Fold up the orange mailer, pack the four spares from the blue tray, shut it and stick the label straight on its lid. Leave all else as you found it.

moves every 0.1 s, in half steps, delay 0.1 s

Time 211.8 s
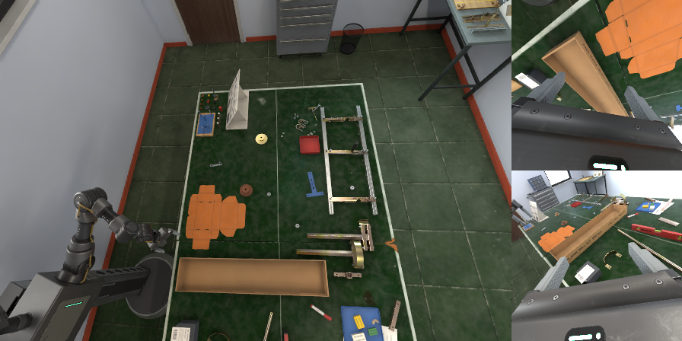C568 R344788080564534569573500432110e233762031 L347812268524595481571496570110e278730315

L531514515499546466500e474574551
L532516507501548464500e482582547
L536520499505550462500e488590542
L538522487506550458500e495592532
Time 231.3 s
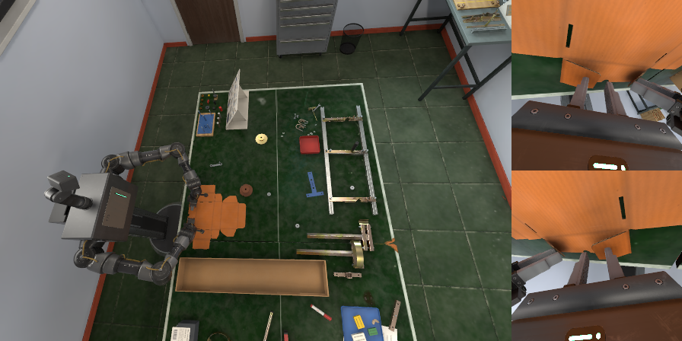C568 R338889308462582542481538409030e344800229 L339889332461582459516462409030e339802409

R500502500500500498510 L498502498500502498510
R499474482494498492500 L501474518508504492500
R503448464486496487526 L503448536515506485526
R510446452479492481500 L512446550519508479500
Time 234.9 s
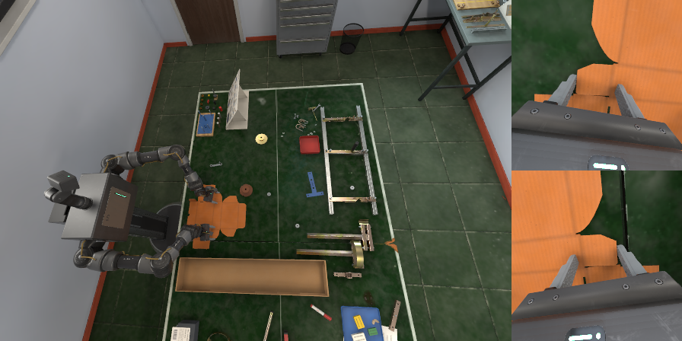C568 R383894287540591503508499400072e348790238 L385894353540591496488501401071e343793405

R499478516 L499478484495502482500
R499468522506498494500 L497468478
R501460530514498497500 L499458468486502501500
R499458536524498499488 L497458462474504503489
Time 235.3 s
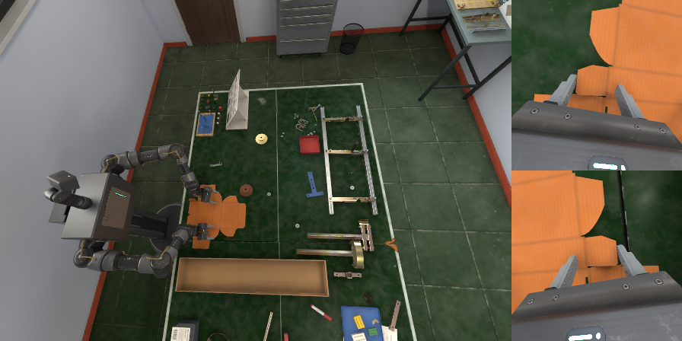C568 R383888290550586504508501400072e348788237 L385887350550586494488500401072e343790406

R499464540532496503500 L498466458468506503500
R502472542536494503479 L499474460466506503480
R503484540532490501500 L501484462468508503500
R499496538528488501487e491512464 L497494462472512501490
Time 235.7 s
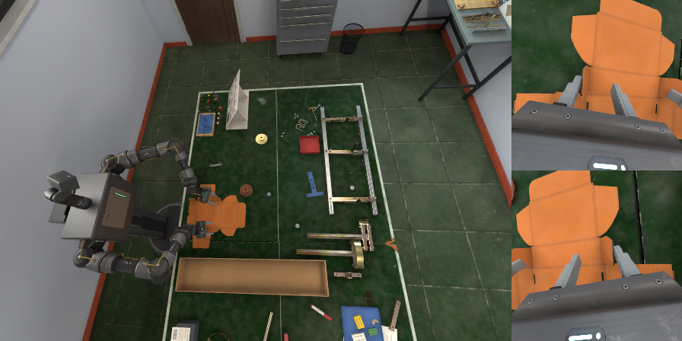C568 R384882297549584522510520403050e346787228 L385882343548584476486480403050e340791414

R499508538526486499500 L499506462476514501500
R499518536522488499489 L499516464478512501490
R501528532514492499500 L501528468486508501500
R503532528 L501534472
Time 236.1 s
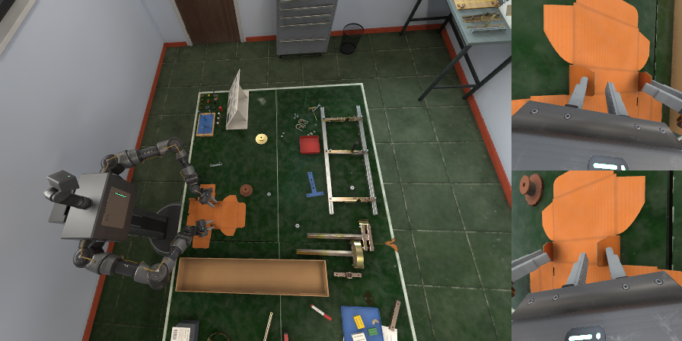C568 R384885305546579540518536409030e345793225 L384885335544579458477464409030e337797416

R503532522 L501532478
R501526518 L499526484e505516478
R500514510 L498516490
R500502502498500500510 L500502498500500500509
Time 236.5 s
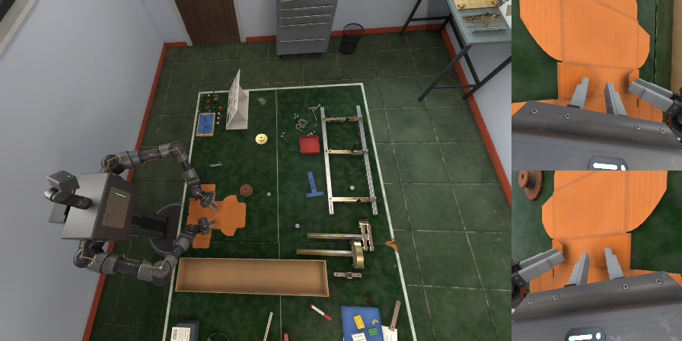C568 R384890309546579541519537409030e345798229 L385890331544579457477464410031e338800412

R499474484494504508500 L499474514506496508500
R497450468489506516524 L499450534513494516523
R490446454483508523500 L494446544519492521500
R480460451479510527521 L484462551523492525520
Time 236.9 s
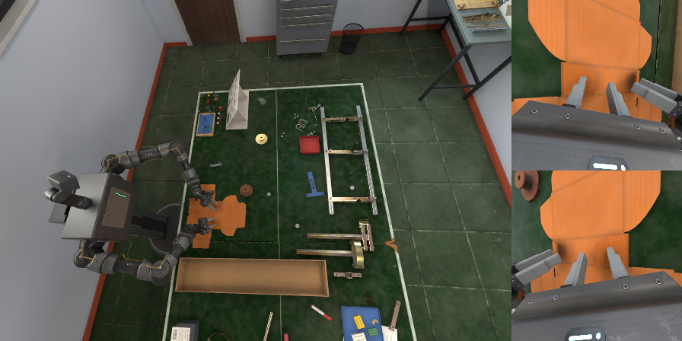C568 R384884305541584535514533407052e346789228 L384884336540584463482467407052e340792413

R466472449477510529500 L470472551523492527500
R452480452477508529510e507452516 L454478552523492529511
R436488450479504531500e504456510 L438488554523494529500
R426498443481500531507e500472496 L432496560523498529507
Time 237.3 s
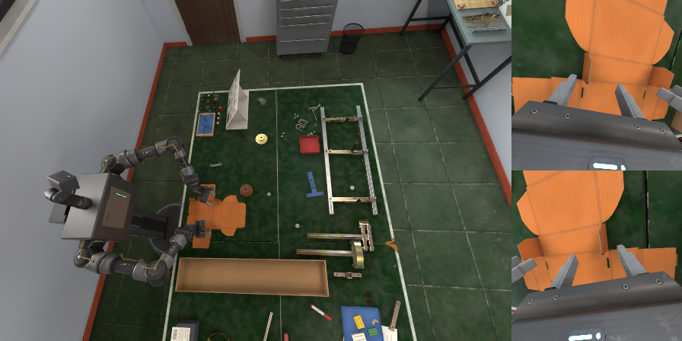C568 R374878293523596518502518402076e347779229 L375878347522595480493481402077e342782412

R433518426481496527500 L437516574521504525500
R445534416483492523507 L451532586519508523506
R455546410485490523500 L459548592517512521500
R463542415487488518500 L469542589513512518500
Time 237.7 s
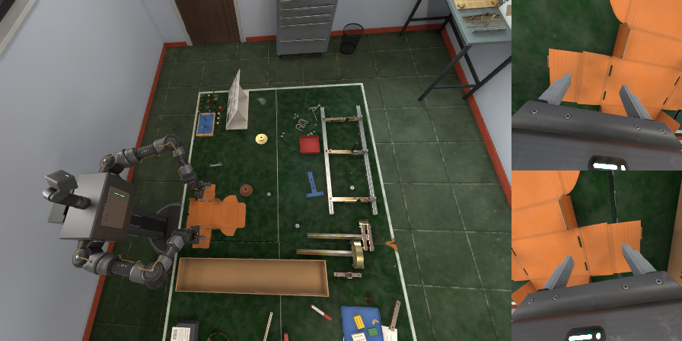C568 R362884277505600507505507400090e346779223 L364884364505600493490493401090e340781416

R476528447492492512500 L480526555508506512500
R489510480 L491510522
hold
hold
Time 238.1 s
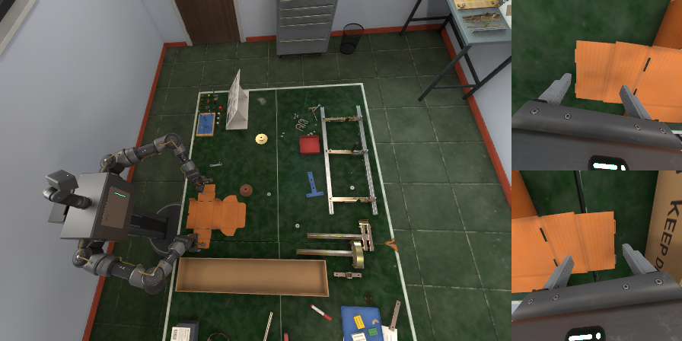C568 R359888270500600504508504400090e345781221 L362888371500600496488496401090e339783418

hold
hold
R498522504 L498522504
R498542506 L496542506500502500500
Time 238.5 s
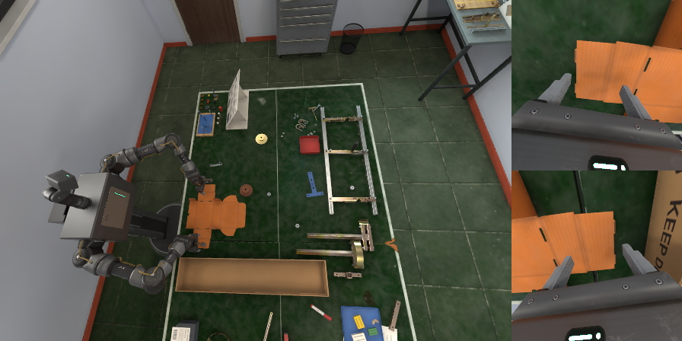C568 R359888270500600504508504400090e345782221 L362888371500600496488496401090e339783418

R498546506 L496544506
R502528508 L502528498
R501514514 L500514488
R499506520 L497504478
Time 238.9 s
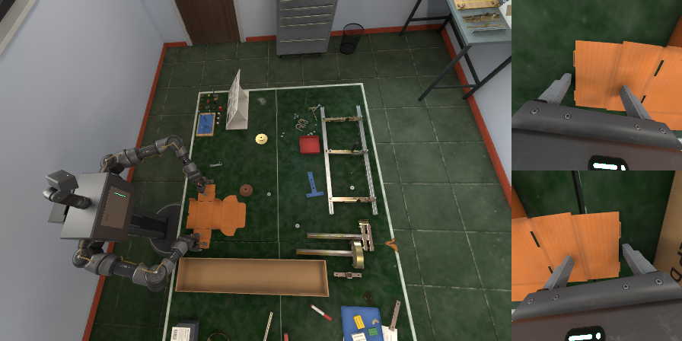C568 R359895271500600503508503400091e345787224 L361895372500600497487497401090e339788416

R499504520 L499504480
R500502512502500498500 L502502488496500496500
R500498512501500484500 L502498490495500482500
R500496512501500468500 L500496490497500468500
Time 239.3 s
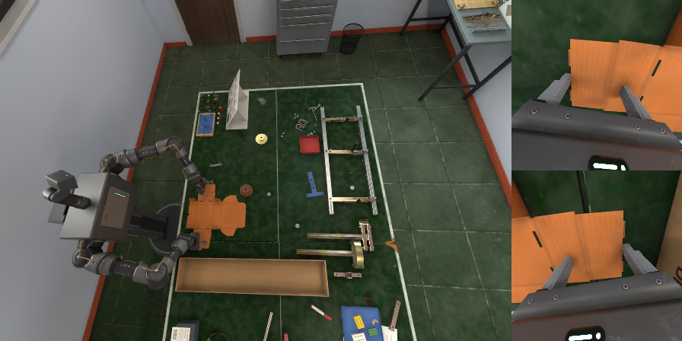C568 R359895273504600503508502400091e345787225 L361895370505600497487498401091e339788417

R498494512501500460500 L500494490497500462500
R498494510500498458500 L498494490497502460500
R498494510502498458500e494526492 L500492490496502458500
R500492510503498460500e490538494 L500492490494502458500
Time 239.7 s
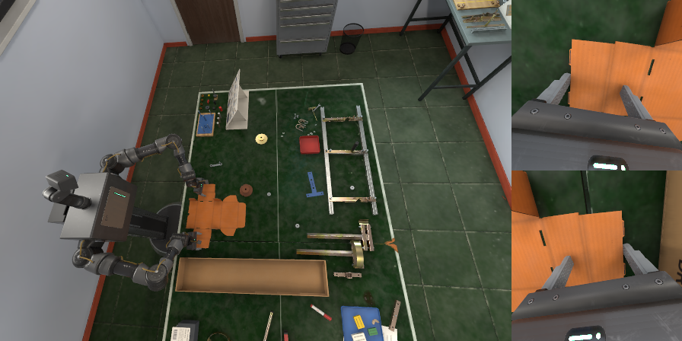C568 R359894273529596501508499400092e345790223 L361894370529596497487501401092e335791423

R500490510501500460500 L500488488494502458500e479524527
R500484512501498460500 L500482488497502460500
R499472514501498474500 L497472486497502474500
R499460518504498488500 L497462484
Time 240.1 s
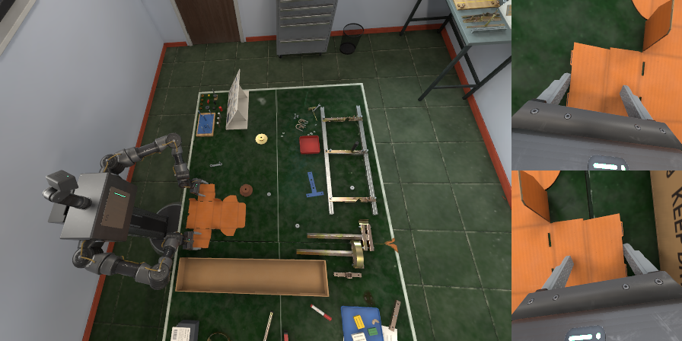C568 R359892274554584501508496400092e344795226 L361892369554584496487504401091e332795427

R501454524 L499454476
R501452528 L499452470496500498500
R501450538504502500500e516454557 L501450460496498500500
R502450548506504500500e514450568 L502450454494496500500
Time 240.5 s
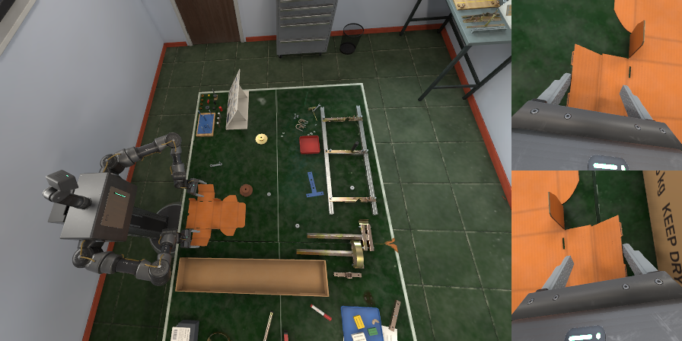C568 R359883278556583502507497400091e347788233 L361883365556583496488503401091e336789422

R504452560506506500500e515450576 L502450442494494500500
R504456566506508502500e509438590 L500454432494492502500
R505460572506508504500e503434592 L501458424494492504500
R505464576506506508500e501448570 L501466420494492508500
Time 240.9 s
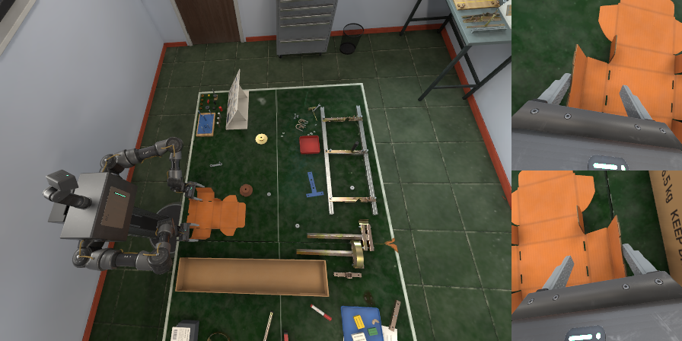C568 R360873290556583502502501400090e349776251 L361873354555583495492499400090e344782405

R505476574504504514500 L499478426497494514500
R504488560503502518500 L498488440499498518500
R502492512501500522500 L502490488499500522500
R499492460501500528500 L501490538499500528500e486472569
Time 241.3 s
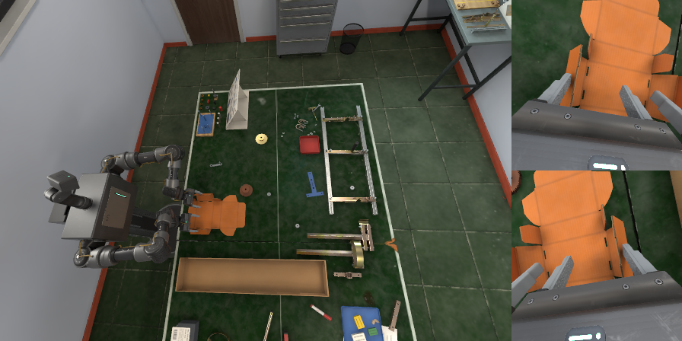C568 R361869302545589502499503400090e349772255 L361869341545589495496497400090e347778396

R497486426503500534500e500486378 L505484576501500534500
R495480420503504536500e491488374 L503480576499498536500
R482486447505526526500e491494430 L499484526493476528500
R471490483507550516500 L499488470489454520497
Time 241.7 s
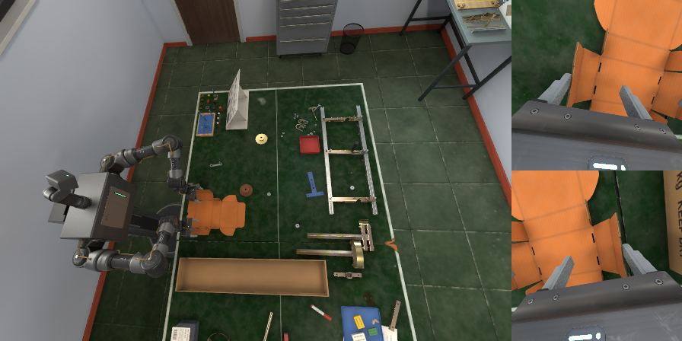C568 R360866289525597502495504400090e348769234 L362866354525597496499496400090e342772411

R460496505506562510500 L496494440489440516500
R460496509506566510497e503478536 L498494436491438514496
R458498510506566510497e503478532 L496498434491438514500
R460496509506566508500e503492522 L498496434489438514500
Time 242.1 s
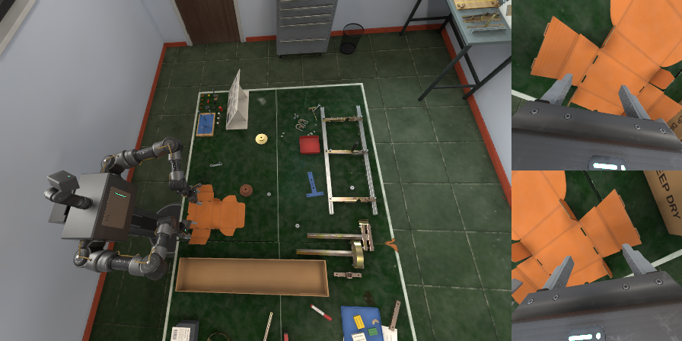C568 R352865289518598498452507412088e349767240 L361864342516599496541490409086e346773398

R460498509506566508500e502502512 L496498436489438514500e512502446
R460498509508566510500e499484520 L498498436489438514497e510494452
R460500509506566510500e501486516 L498508440489440514500e508508456
R462502511506566510500e500502508 L496520446487440514500e503530468
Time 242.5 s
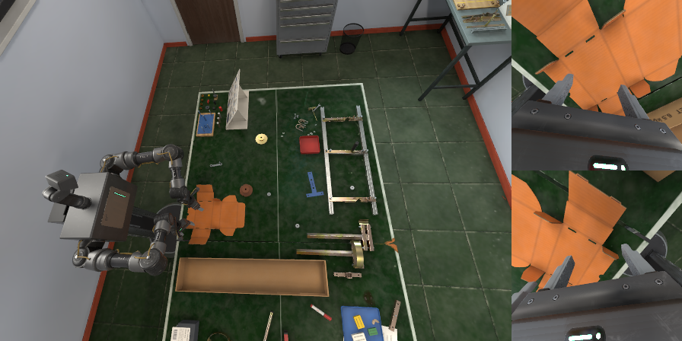C568 R344864291510599496417506444087e349765243 L361864329507599493577490437083e348774388

R464512513506566510500e502522502 L496540456487438514500
R468530513506564508500e504538496 L499562468489438514500
R481564515506554508500e502564500 L499586480489440514500e496542494
R493590514506544506500 L500598490490446512497e486588504
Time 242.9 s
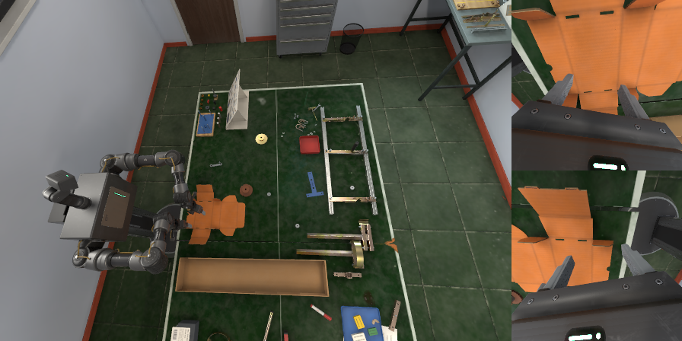C568 R337868294503600498401502487087e349773244 L360874320501599487597496477083e348784384

R500568508504526504500 L500568498494466508500e485580515
R502528504 L498530504496486504500e491542514
L502500502498498498500
hold
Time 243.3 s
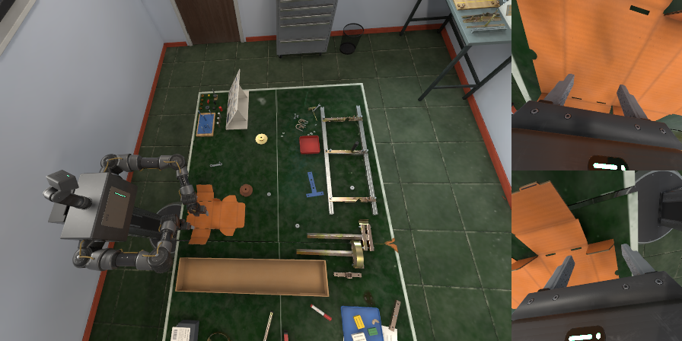C568 R337880296500600500400500503087e349781244 L361886320499598482600500498080e346795386

R498498498
L500500500
hold
hold
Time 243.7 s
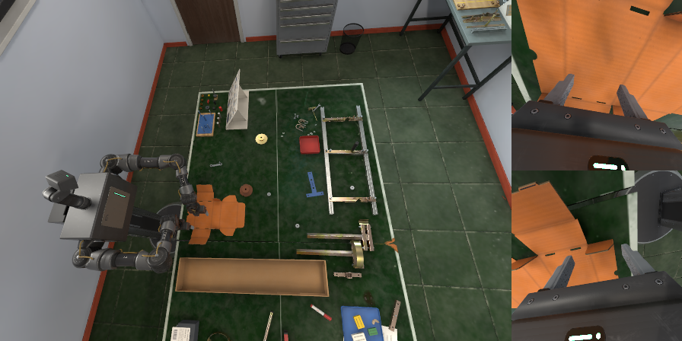C568 R337880295500600500400500503087e349781244 L360886320500598483600500498080e346794386

hold
hold
hold
R500516500 L498512500
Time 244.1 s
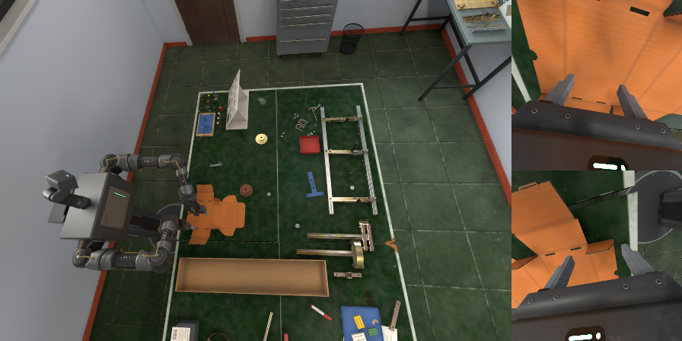C568 R337880295500600500400500503087e349781244 L360885320500598482600500497080e346794386

R498530500 L496526500
R496540500 L494534500
R496538500 L494534500
R500536500 L496536500
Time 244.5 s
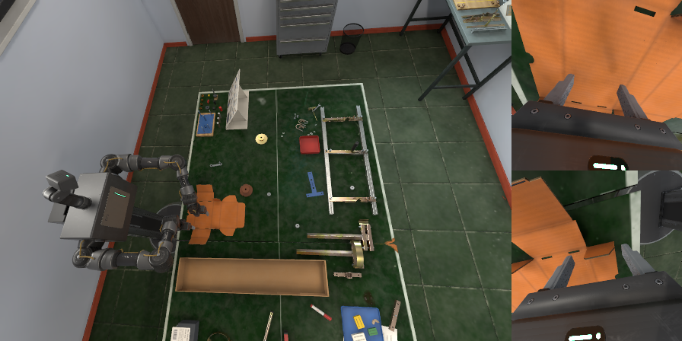C568 R336887295500600500400500503087e348787244 L359892320500598483600500497080e345799386

R506530500 L498536498
R514516499 L500528500
R518504499 L500522500
R520494499 L500524500
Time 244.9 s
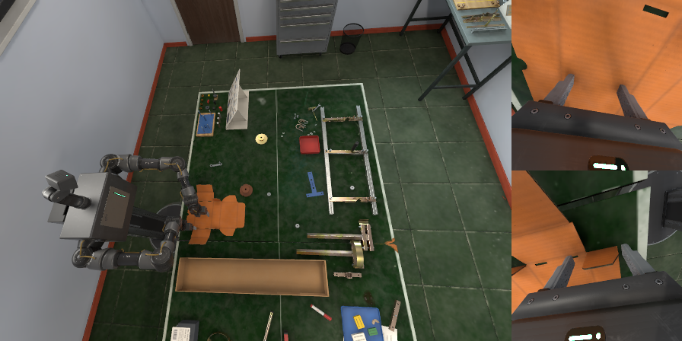C568 R338891295500600500400500502087e348790244 L359895320500598482600500497080e344801385

R518488499
R516482499500500500497 L500524500500500500500
R518480499
R524478499
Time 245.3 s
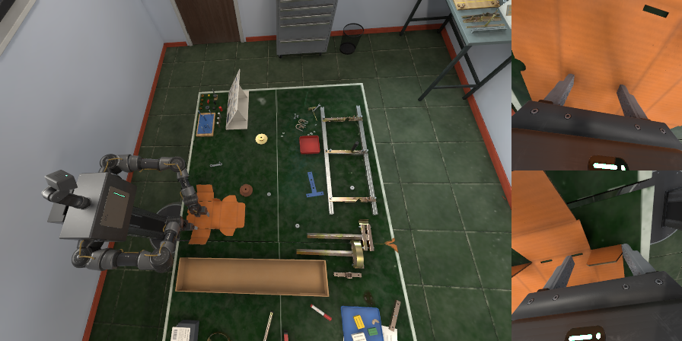C568 R339888296499600500400499502086e348787244 L359895320500599483600500497080e344801384

R528478497
R532478499 L498524500
R536480499
R540480499
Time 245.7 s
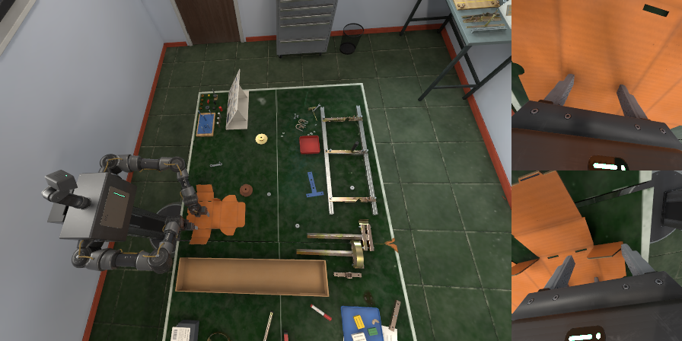C568 R343883295499600500400499502087e349783243 L359895320500599483600500498079e344801384

R544484498e502474500
R548490498
R550496496
R550504496
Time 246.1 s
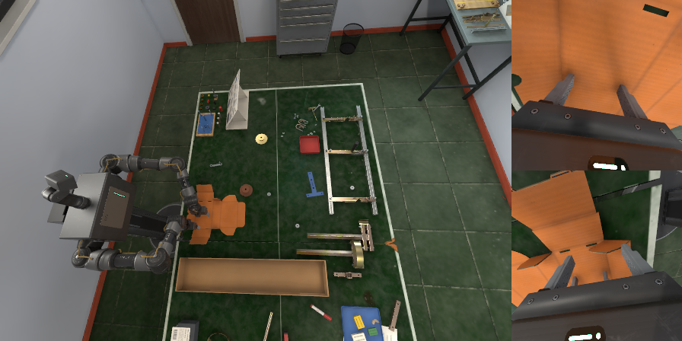C568 R351879295498600500400498502086e349779243 L359895320500599483600500498079e344801384

R548510496
R544516496
R538522497
R530522497
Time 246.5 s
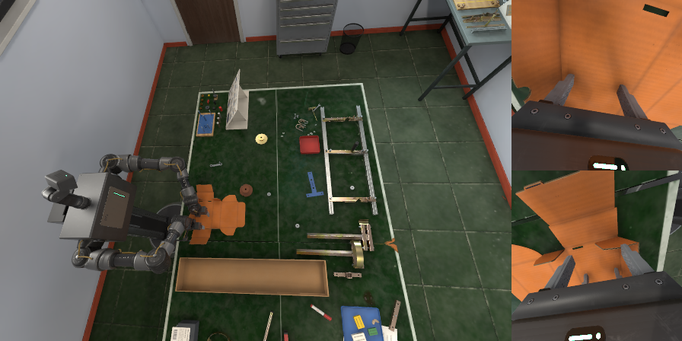C568 R359879295498600500400498503084e349779244 L359895320500599483600500498079e344801384

R520518499
R510514500
R502510498
R480500499
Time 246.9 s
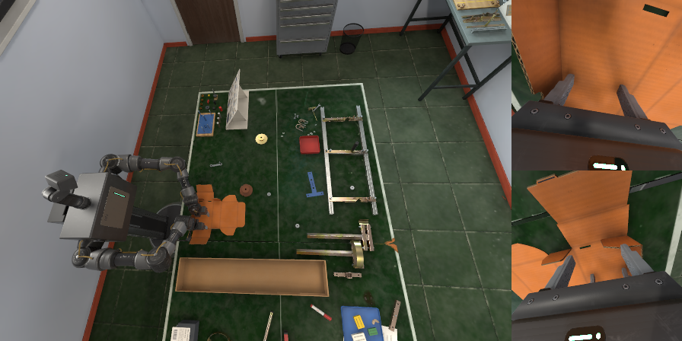C568 R362880295499600500400499502084e349780244 L359895320500599483600500498079e344801384

R456490500500500498506
R442490502
R448490502500500498521e500492496
R488474500e502474500
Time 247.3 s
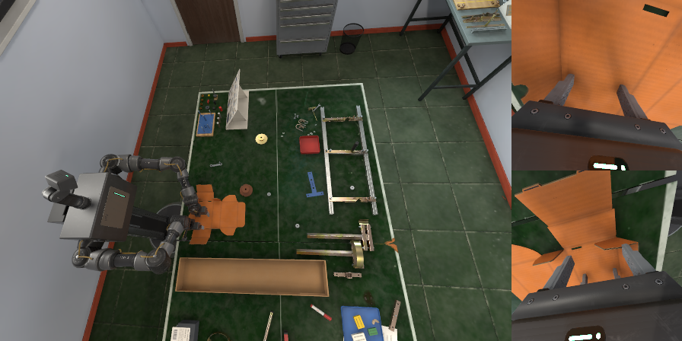C568 R351878295500600500400500503104e349779242 L359895320500599483600500498079e344801384

R536458499500500500506
R578468497
R600488496
R606510496
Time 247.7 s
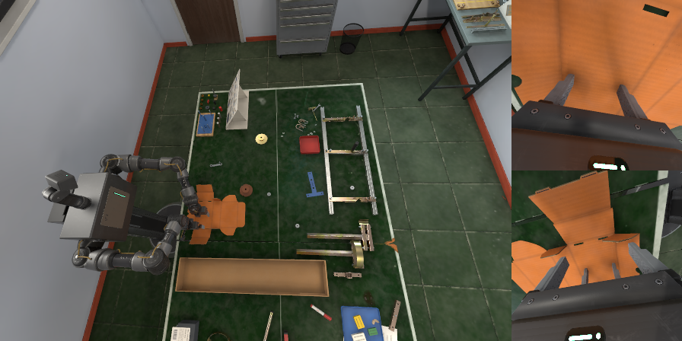C568 R361871295500600500400500503110e349773243 L359895320500599483600500498079e344801384

R602522496
R574546497
R544562500
R520550499
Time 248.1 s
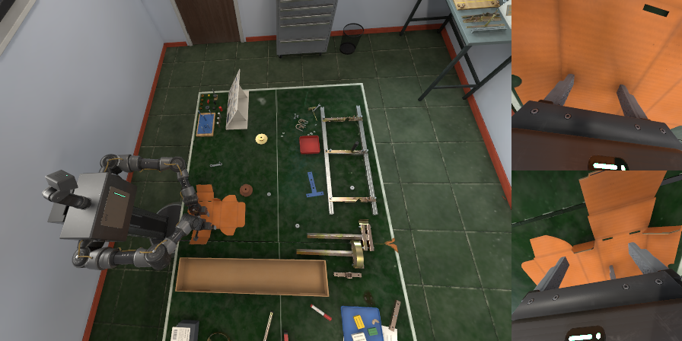C568 R378877294499600500400499503110e349780250 L359895320500599483600500498079e344801384

R508522500500500498500
hold
hold
hold
